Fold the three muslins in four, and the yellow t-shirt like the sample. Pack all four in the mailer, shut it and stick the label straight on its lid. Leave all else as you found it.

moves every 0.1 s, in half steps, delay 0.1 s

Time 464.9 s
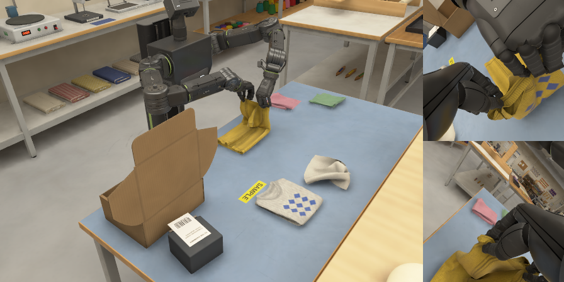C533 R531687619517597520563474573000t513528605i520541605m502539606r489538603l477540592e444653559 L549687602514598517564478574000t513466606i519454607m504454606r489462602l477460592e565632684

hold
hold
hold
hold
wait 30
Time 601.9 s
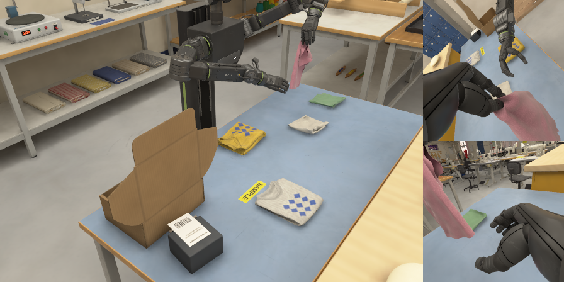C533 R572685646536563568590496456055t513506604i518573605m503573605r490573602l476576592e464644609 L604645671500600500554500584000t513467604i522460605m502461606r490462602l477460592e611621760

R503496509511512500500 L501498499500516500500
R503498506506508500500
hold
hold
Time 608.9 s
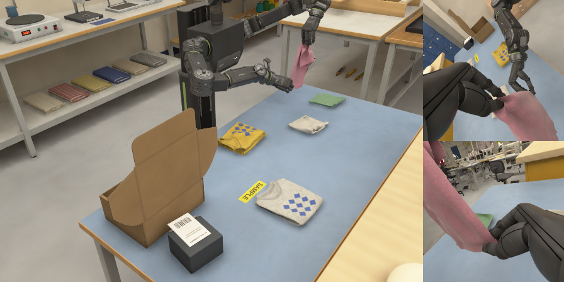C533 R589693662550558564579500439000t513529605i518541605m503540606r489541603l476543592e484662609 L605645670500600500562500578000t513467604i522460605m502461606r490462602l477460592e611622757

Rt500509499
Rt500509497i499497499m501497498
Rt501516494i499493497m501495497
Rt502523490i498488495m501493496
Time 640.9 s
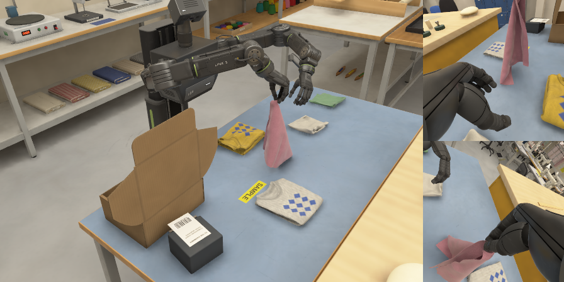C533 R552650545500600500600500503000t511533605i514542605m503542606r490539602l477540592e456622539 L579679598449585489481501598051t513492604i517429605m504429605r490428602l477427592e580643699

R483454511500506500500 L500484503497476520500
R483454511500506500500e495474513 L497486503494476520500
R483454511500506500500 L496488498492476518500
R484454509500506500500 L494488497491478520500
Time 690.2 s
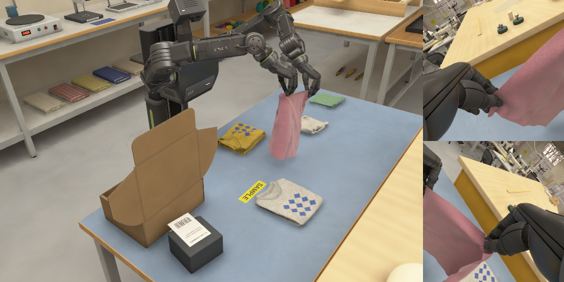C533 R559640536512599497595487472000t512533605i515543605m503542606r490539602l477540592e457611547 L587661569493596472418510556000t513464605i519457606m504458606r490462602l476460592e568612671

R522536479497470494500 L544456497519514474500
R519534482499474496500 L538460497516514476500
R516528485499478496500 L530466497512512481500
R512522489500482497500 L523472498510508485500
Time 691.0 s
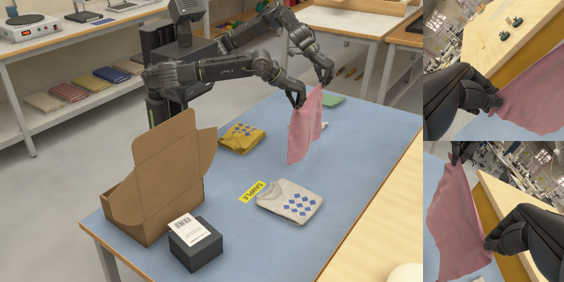C533 R566650531518598500598482498000t511534605i515543605m503543607r490539602l477540592e462623541 L599650568513599489429517569000t513464605i519457606m504458606r490462602l476460592e565610665

L501498504
hold
hold
hold
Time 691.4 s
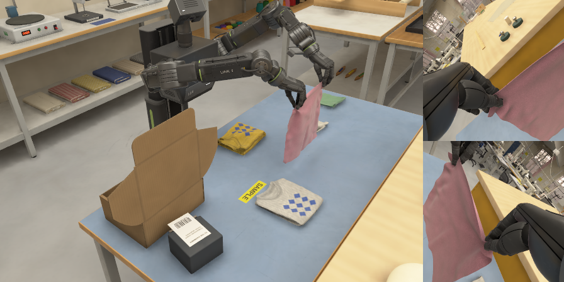C533 R566650531518598500598482498000t511534605i515543605m503543607r490539602l477540592e462623541 L599650568513599489430517569000t513464605i519457606m504458606r490462602l476460592e565610665

hold
hold
hold
hold
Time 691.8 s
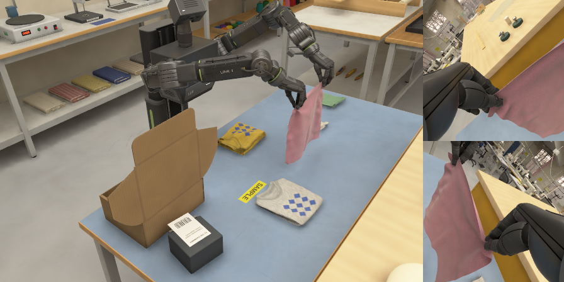C533 R566650531518598500598482498000t511534605i515543605m503543607r490539602l477540592e462623541 L599650568513599489430517569000t513464605i519457606m504458606r490462602l476460592e565610665

hold
hold
hold
hold
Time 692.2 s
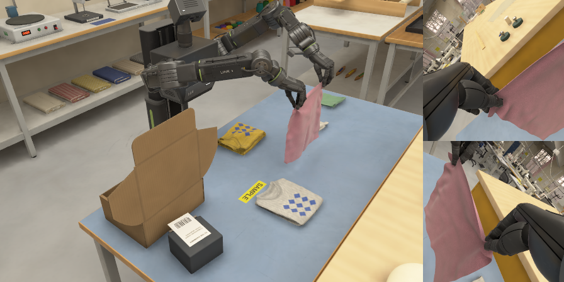C533 R566650531518598500598482498000t511534605i515543605m503543607r490539602l477540592e462623541 L599650568513599489430517569000t513464605i519457606m504458606r490462602l476460592e565610665

hold
hold
hold
hold
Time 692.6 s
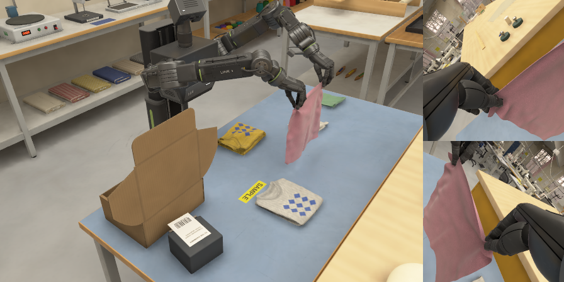C533 R566650531518598500598482498000t511534605i515543605m503543607r490539602l477540592e462623541 L599650568513599489430517569000t513464605i519457606m504458606r490462602l476460592e565610665

hold
hold
hold
hold
hold
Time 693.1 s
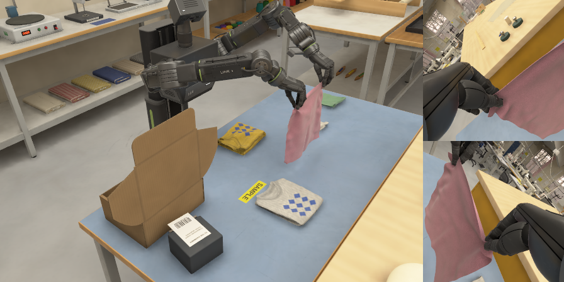C533 R566650531518598500598482498000t511534605i515543605m503543607r490539602l477540592e462623541 L599650568513599489430517569000t513464605i519457606m504458606r490462602l476460592e565610665

hold
hold
R487498509 L491498514
R475496520e477486499 L479496525e496488523
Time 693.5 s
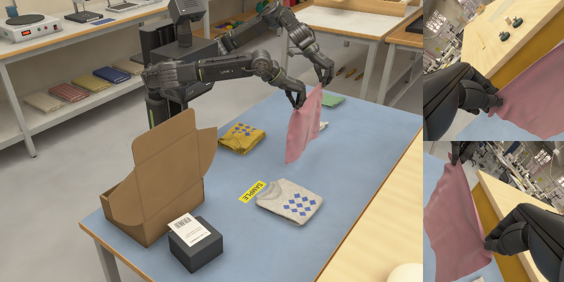C533 R566650531518598500598482498000t511534605i515543605m503543607r490539602l477540592e462623541 L599650568513599489430517569000t513464605i519457606m504458606r490462602l476460592e565610665

R462494536e462480497 L465494538e495480535
R450492546e453478497 L455492548e494478544
R442490555e446478495 L446492556499498501500e495478554
R437492559e442478497 L440494562e494480558
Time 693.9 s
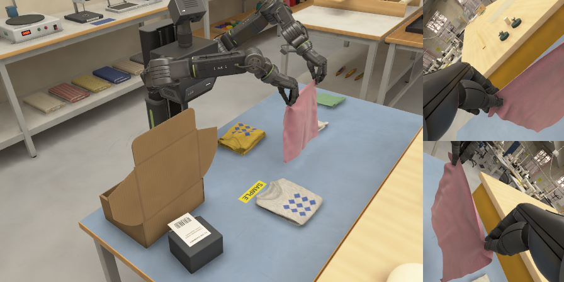C533 R561649536518598499598482498000t511534605i515543605m503543607r490539602l477540592e456620540 L594649573514598489430518569000t513464605i519457606m504458606r490462602l476460592e564607671

R434492562500500503500e442478500 L437492564e492480559
R434492562e445480502 L436492566e490482559
R433490563e446482504 L436492566500500503500e490484559
R434492564e447484505 L437494564e490488556
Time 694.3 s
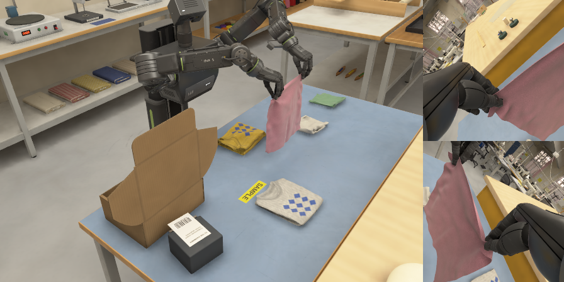C533 R549648548518598499598482498000t511534605i515543605m503543607r490539602l477540592e445616540 L581648585514598488429518568000t513464605i519457606m504458606r490462602l476460592e563603682

R439492560e453486506 L440494559e496496551
R444494555e459490506 L444494555e506510544
R453494544e466492505 L455494545
R464496534 L465496536499500501500
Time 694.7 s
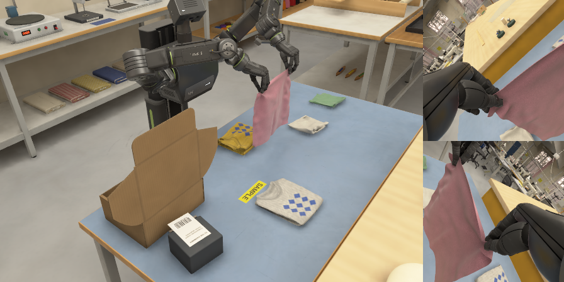C533 R538647558518598499598482498000t511534605i515543605m503543607r490539602l477540592e436613541 L571647595513598488429518568000t513464605i519457606m504458606r490462602l476460592e562602691

R477498522 L478498523
hold
hold
hold
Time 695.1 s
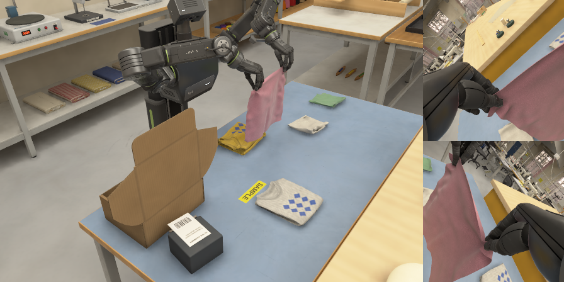C533 R535646562518598499598482498000t511534605i515543605m503543607r490539602l477540592e432613542 L567646599513598487429518568000t513464605i519457606m504458606r490462602l476460592e562602695

hold
hold
R503506494500500503500 L504506496503500503500
R512516489500500506500 L512516489505500506500
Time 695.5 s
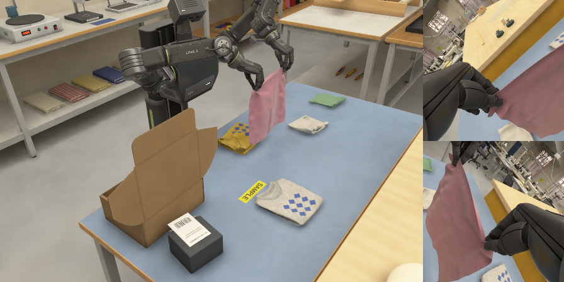C533 R535646562517598500598483499000t511534605i515543605m503543607r490539602l477540592e432613542 L568646599513598487429518568000t513464605i519457606m504458606r490462602l476460592e562602695

R522530479500502508500 L520530481507500507500
R528538474500502508500 L529538475504498507500
R532546470500502508500 L533546471504498507500
R536552469500500508500 L535550470505500506500
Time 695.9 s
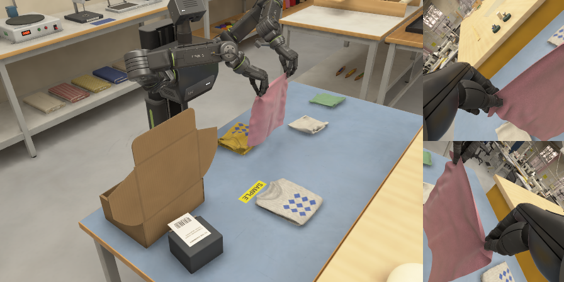C533 R539652558513599500599487498000t511534605i515543605m503543607r490539602l477540592e437614541 L572652595509599491428512569000t513463605i519457606m504458606r490462602l476460592e564604691

R538556467500500508500e548514496 L536554469505500506500
R538556467500502508500 L539556469505500506500
R536556466498502507500 L539558469
R535558467498502507500 L539558469501500504500e516526458
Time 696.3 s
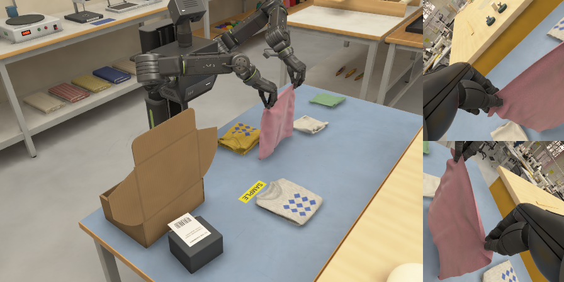C533 R545660552508600500600492499000t511534605i515543605m503543607r490539602l477540592e445617540 L577660590505600495428507569000t513463605i519457606m504458606r490462602l476460592e567608683

R535558467 L539558469501500504500
R535558467498500504500 L538558470503498503500
R536558466498500504500 L538558470503498503500
R536558466 L538558470i497515493
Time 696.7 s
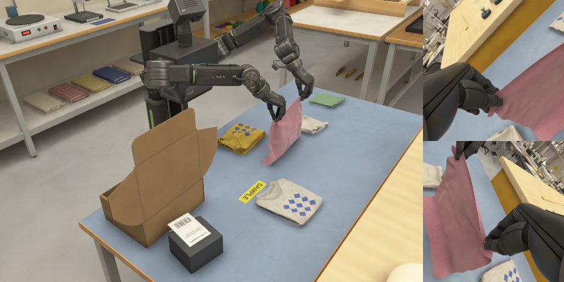C533 R552671546504600500600496499000t511534605i515543605m503543607r490539602l477540592e453622539 L585671584503600498428503569000t513463605i519457606m504458606r490462602l476460592e570613676

R535558467500502503500 L538558470500500503500
R535558470498502504500e548534504 L538558470500500503500
R532554470498502504500e549534506 L535554473
R529548473e544534506 L532550476501500501500
